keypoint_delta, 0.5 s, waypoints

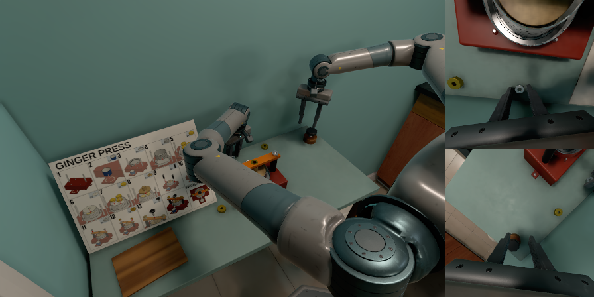R 342 696 898, 0 100 0, -86 0 51, 50. L 11 819 826, -10 99 11, -76 0 -65, 39. Base. Camera 841, -3 68 73, 100 4 0

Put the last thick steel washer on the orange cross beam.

R500500500 L500506500499500500499500500 B500500500
